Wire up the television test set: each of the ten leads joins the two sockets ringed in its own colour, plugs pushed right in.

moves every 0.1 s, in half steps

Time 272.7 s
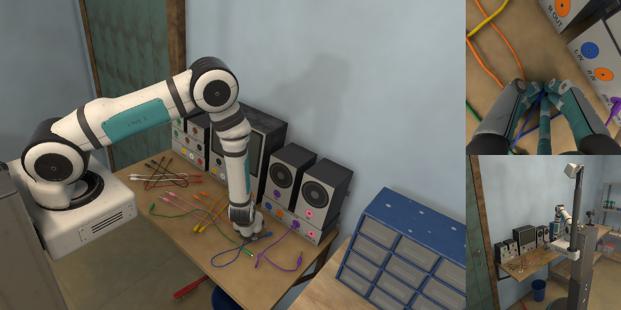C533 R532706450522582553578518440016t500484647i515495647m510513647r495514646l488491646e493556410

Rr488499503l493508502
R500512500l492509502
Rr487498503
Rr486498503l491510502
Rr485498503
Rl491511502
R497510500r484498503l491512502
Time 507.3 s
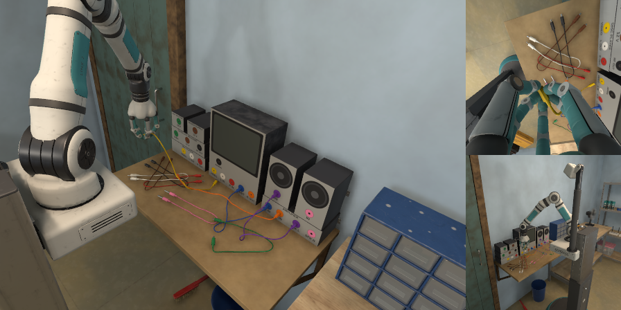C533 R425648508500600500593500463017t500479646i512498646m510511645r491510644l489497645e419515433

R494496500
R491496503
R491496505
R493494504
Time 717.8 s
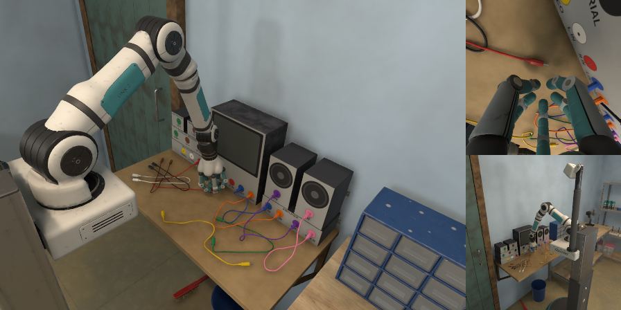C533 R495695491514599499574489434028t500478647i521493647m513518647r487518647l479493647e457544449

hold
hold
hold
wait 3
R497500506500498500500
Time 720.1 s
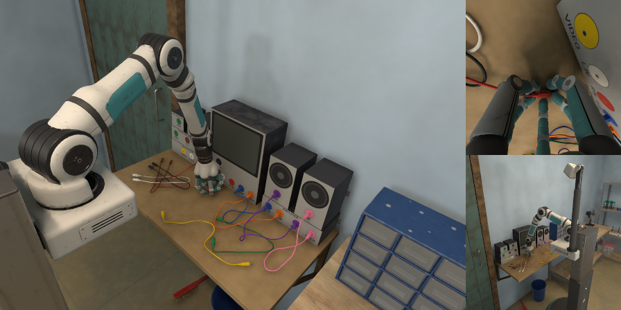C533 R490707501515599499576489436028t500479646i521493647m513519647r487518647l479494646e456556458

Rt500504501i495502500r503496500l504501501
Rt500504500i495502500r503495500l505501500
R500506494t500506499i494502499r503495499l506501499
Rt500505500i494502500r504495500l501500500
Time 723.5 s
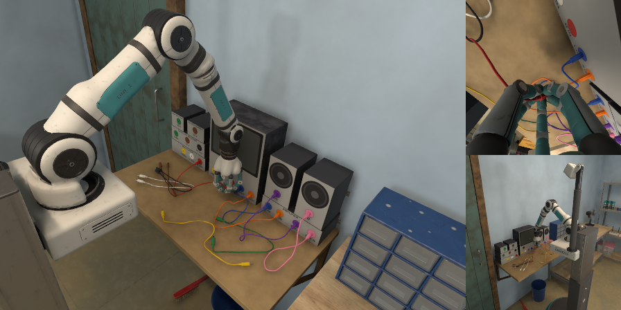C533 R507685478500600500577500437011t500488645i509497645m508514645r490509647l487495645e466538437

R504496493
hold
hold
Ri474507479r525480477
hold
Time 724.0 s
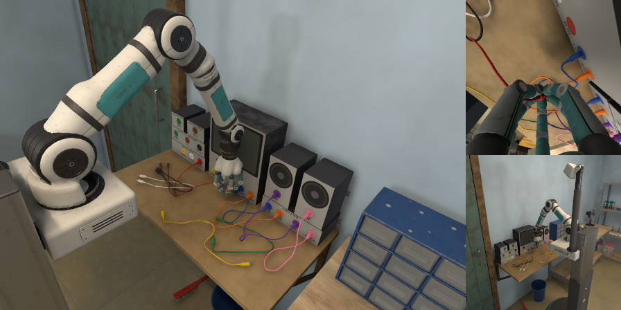C533 R508684478500600500577500437011t500488645i509497645m508514645r490509647l487495645e466538437

Rt499518488i474507480m488486489
hold
R499498499500498500500
R496502501
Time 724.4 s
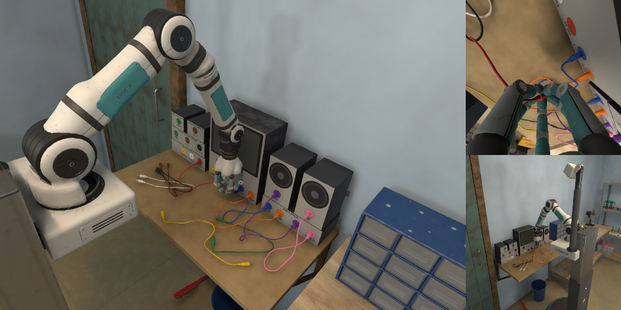C533 R508685478500600500578500437011t500488645i509497645m508514645r490509647l487495645e466538437

R489508508500490500500t499518487i474506480r526480476l526506481
R481516515500474500500
R477522519500458500500
R476528521500448500500
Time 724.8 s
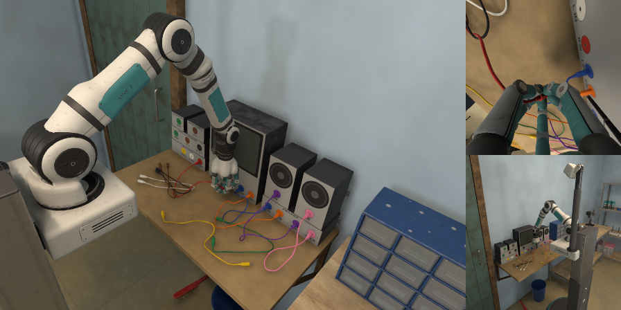C533 R504689482500600499590499457011t500489645i509497645m509514645r491509647l487496645e465540440

R477532525500446500500t499518487m488486489
R481538529501450499500t499518487
R487540529503466500500t499518487r526480476l526504482
R492536524501486501500t499518487m488487490
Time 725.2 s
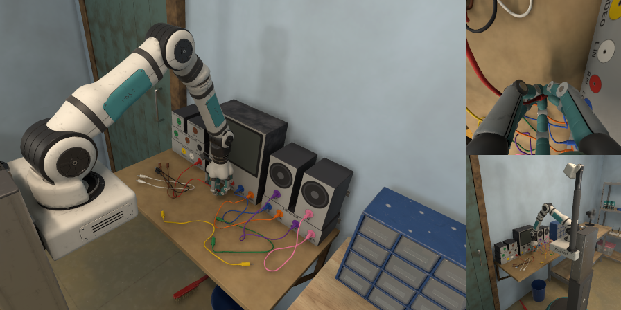C533 R500698489500600500599500487011t500489645i509497645m509514645r491509647l487496645e465547446

R500526517500496500500t499519487
R501514507t498519487
R500508500t498519487i474505481r526480476
R501510499t498519487
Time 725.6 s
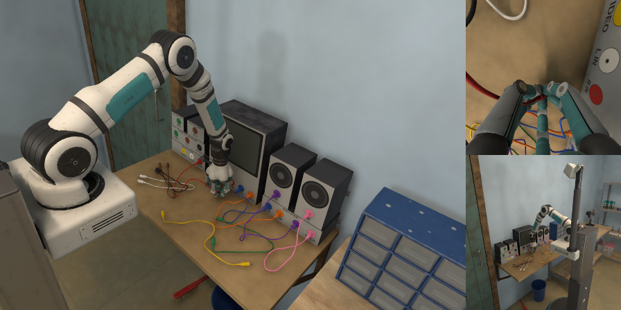C533 R500701491501600500599499488011t500489645i509497645m509514645r491509647l487496645e465552449

R501514499t498519486
R500514497t498519486r527480475
R500508497t498519486
Rt498519486m488487490
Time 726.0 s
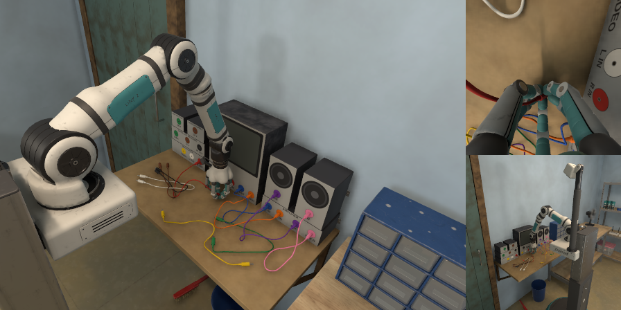C533 R500704491501600500599499488011t500489644i509497645m509514645r491510647l487496645e466554450

R500498497t498519486
Rt498519486
Rt498519486
Rt499510493i486503491m494494495r513487489l514502492
Rt500499500i499500500m500499500r500499500l501500500
Ri501500500m500501500r500501500l499500500
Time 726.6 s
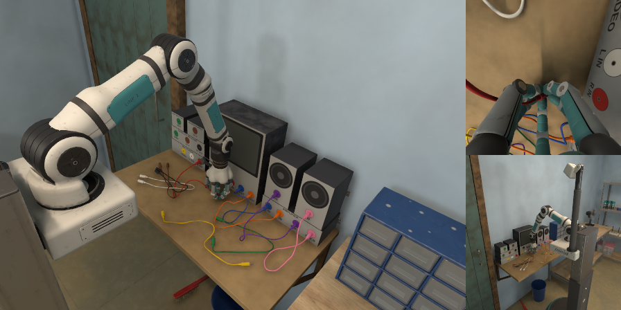C533 R500704491501600500599499488014t500487645i510496646m510514645r490510648l485496646e466554450

Rm500501500
Rt500500499m500501500r501501499l500500499
Ri501500499m501501499
Rt500495500i505498500m503504500r498504499l496498499
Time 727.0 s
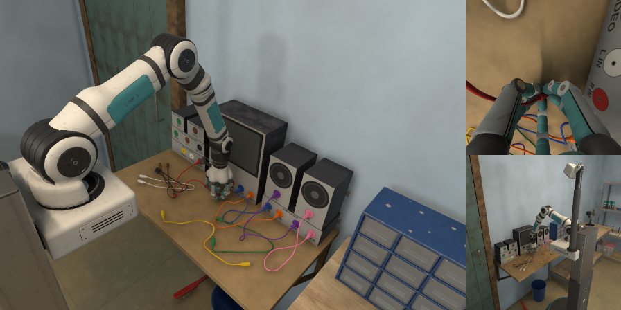C533 R500704491501600500599499488017t500486645i512496645m511515645r489512647l484496645e466554450

Rt500489501i513495500m507509501r494511499l491496500
Rt500489501i514495501m508510501r494511499l490496501
Rt500493501i509497501m506507501r496507500l494497501
Rm502502501r499502501l498499501
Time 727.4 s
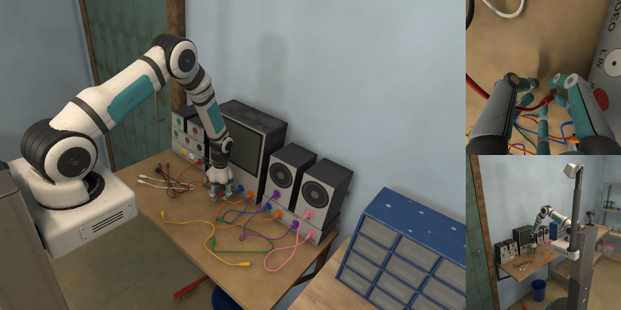C533 R500704491501600500599499488039t500475646i524492646m518525646r484521646l475492646e466554450

Rt500499501m499499501
Rm498497500
Rm498497500
R500496497m498498500
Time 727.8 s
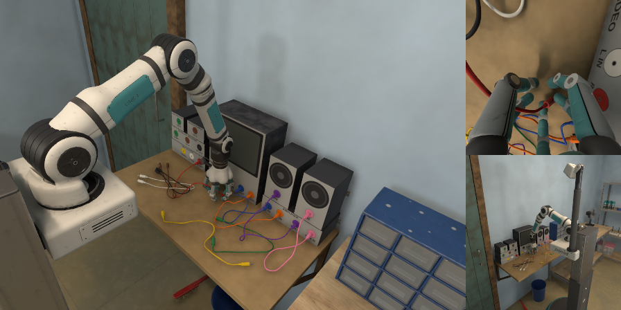C533 R500704491501600500599499488037t500474647i524492646m516522647r484521647l475492646e466554450

R500494497
R500490497
R500484497
R500472497
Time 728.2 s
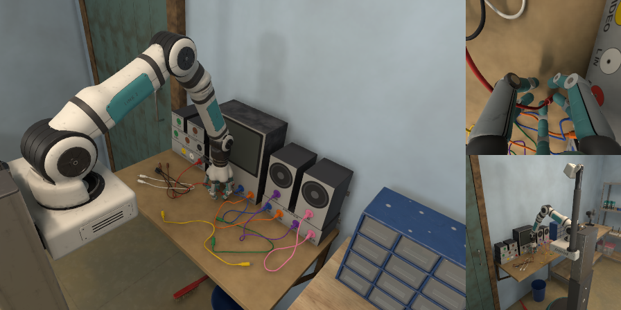C533 R500701491501600500599499488037t500474647i524492646m515521647r484521647l475492646e466553449

R500458497
R499446499
R497442497
R499456496
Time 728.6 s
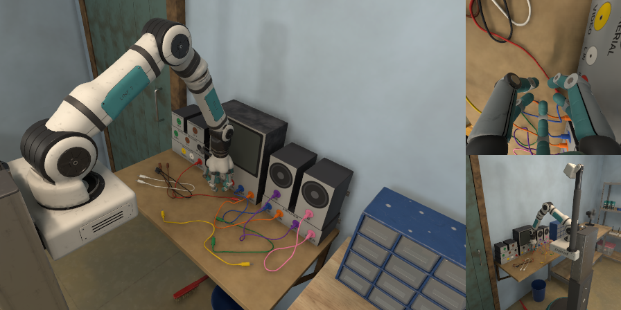C533 R500690491501600500599499488036t500474647i524492646m515521647r484521647l475492646e463545446

R500480497
hold
hold
R500498497
hold
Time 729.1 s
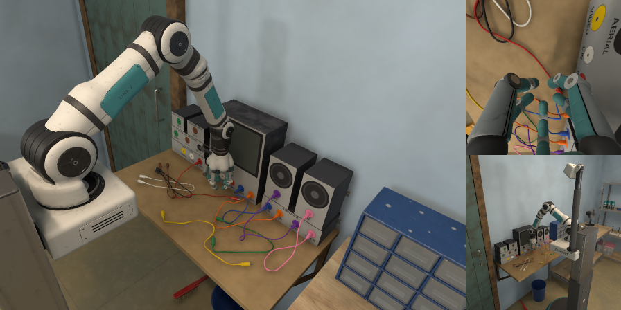C533 R500689491501600500599499488036t500474647i524492646m515521647r484521647l475492646e462543445

hold
hold
R500494497500504500500t500503500i498501501m498497500r502498500l503501501
R497488497501510499500t500503499i497501499m498496499r503496498l503501499
R487484496503524500500t500510496i487504494m492489494r509488493l513504494
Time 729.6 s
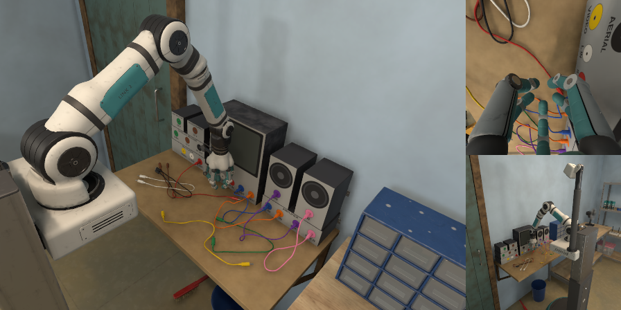C533 R499688491501600500599499484032t500476647i523492647m514519647r486519647l477493647e462542445

R477484497503536500500t500501500i499501500m500499500r501499500l501500500
R469488497501546499500t500506497i492503496m495493496r505493496l509503496
R462494495501554499500t500496502i505499503m503504503r497505503l495499503
R459500495503556500500l496499502
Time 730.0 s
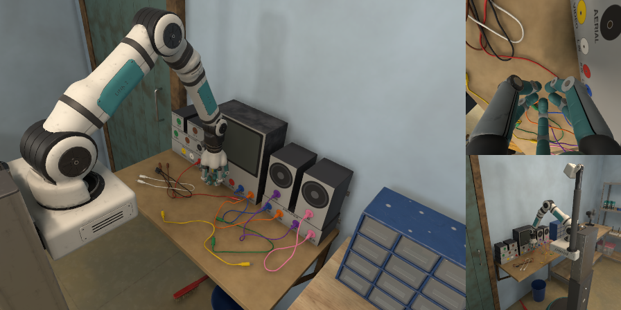C533 R493686490502600501588499452019t500481644i517495644m510514644r490513643l484495644e458538444

R459504495501556501500
R460506496500554503500
R459508495500554503500
R461510494501554501500
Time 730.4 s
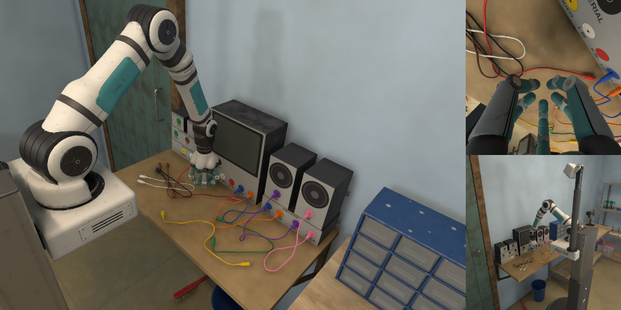C533 R484688490501600501560500420029t500477646i522493646m513518647r487518646l479493646e454537446

R462514495501552501500
R472518497499546501500
R480520497499536501500
R490514498500522500500
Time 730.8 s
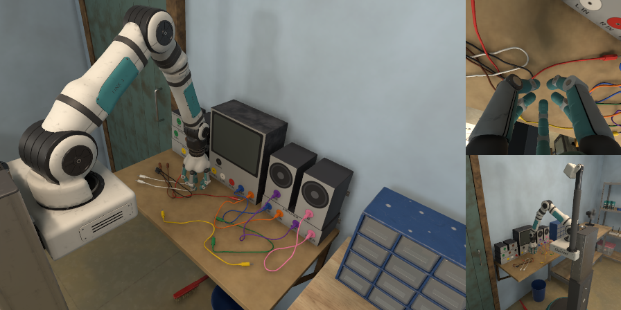C533 R477692490501600500530500405029t500477646i522493646m513518647r487518646l479493646e452539449

R496508496500510500500
R499502496
hold
hold
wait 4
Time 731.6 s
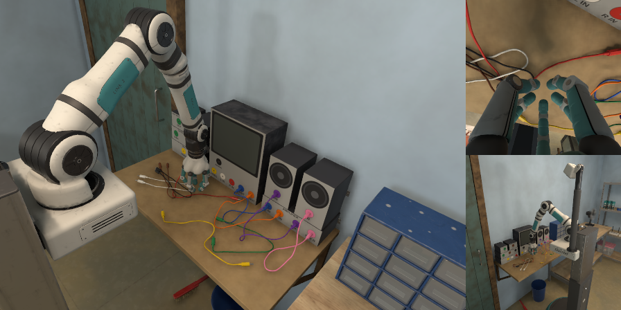C533 R477693489501600500525500403029t500477646i522493646m513518647r487518646l479493646e452540449

R502500493t500503500i497501500m498497500r501498500l503501500
R502502487t500505500i495501500m497496500r502497500l504501500
R502504484m497496500r502496500l504501500
R502506484t500505500i495501500m497496500r503496500l505501500
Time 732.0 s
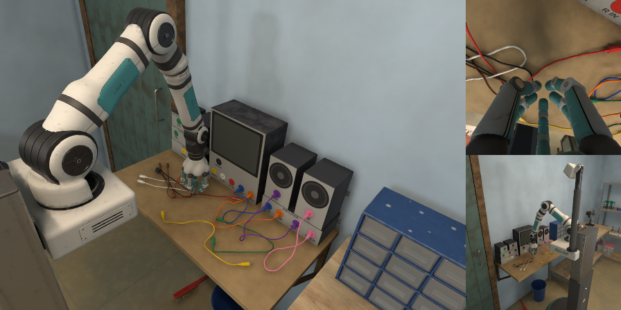C533 R477694487500600500525500403021t500482646i518494647m511515647r489515646l482494646e453540449

R503510483t500504500i496501500r503496500l505501500
R503512483t500502499i496501498m497497498r502497498l503501498
R500514483t500509495i487504493m492489493r508490493l512504493
R500516483t500501499i498501499m499498499r501499499l501501499
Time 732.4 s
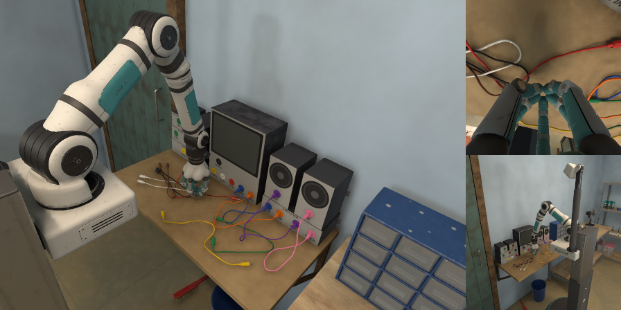C533 R477697484500600500525500403007t500488644i510496644m506509644r493509643l489496643e455541449

R502520484t500506497i491503495m495492495r505493496l509503496
R502522487t500500501i500501500m500499500r500500501l500500501
R502522493m500499500
R501524496
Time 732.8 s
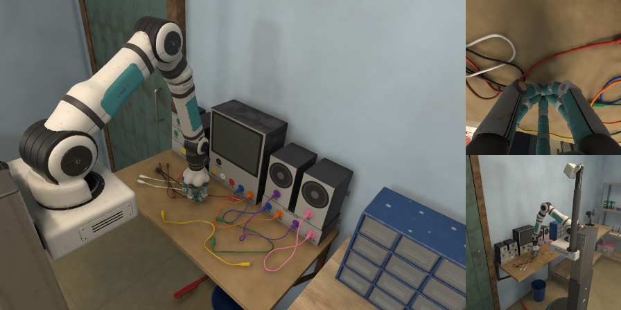C533 R478703482500600500525500403009t500487646i511496645m507509645r493510645l489496645e457545450

R500522497t500498501i503499502m502503502r499502502l497499502
R499518496
R494512500501500501500
R489508503
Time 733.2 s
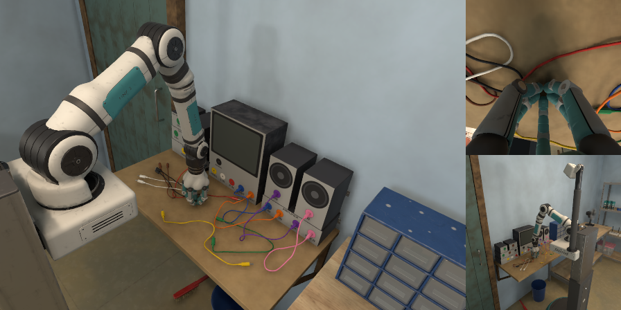C533 R477707483500600500525500403013t500485646i514495646m509512647r492512647l486495646e458548452

R483502505
R477498508
R473498512
R470498512
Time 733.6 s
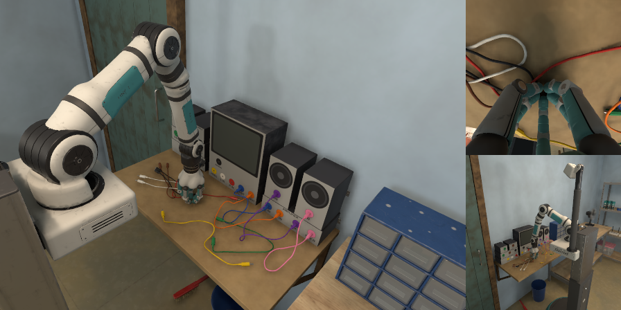C533 R472707485500600500525500403013t500485646i514495646m509512647r492512647l486495647e455548454

R470498512
R472498511
R472498511500500500500
R472498511
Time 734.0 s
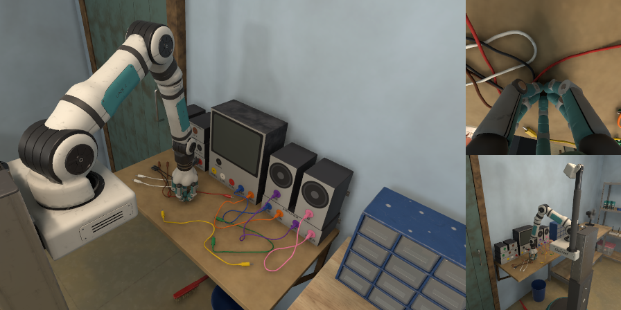C533 R465707488500600500525500403013t500485646i514495646m509512647r492512647l486495647e450548457

R476498509
R481498507t500500501
R487498504
R493498501
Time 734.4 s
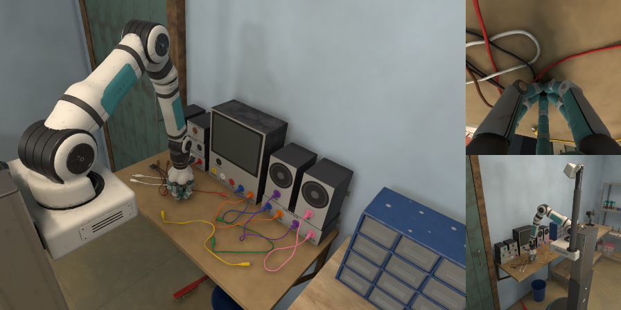C533 R461707490500600500525500403013t500486647i514495646m509512647r492512647l486495647e447548458

hold
hold
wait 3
R503496494t500497500i503499500m501502500r498502500l498500500
R506494492t500496500
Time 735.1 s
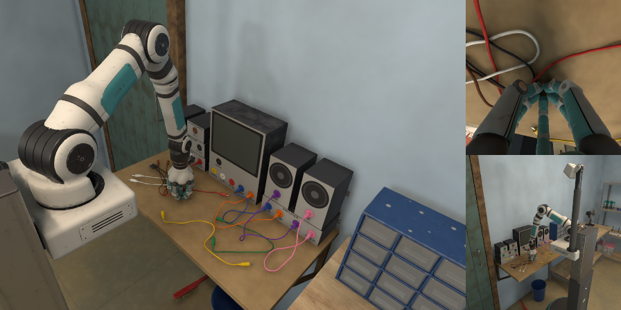C533 R462707490500600500525500403015t500485647i515495646m509513647r491512647l485495647e447548458

R506486492
R506476492
R506462492t500500499
R504452493t500501500
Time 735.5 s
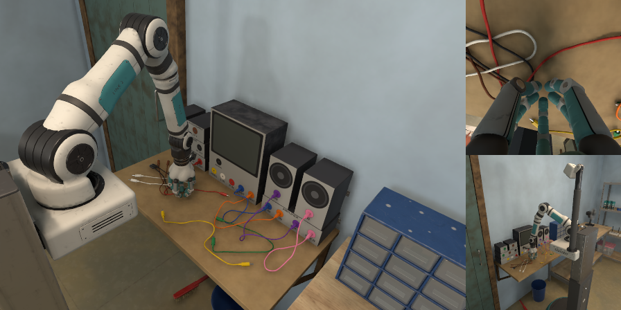C533 R463700489500600500525500403018t500482646i516494646m510514647r490514647l484495647e447544455

R503450494
R503456494
R503474497
hold
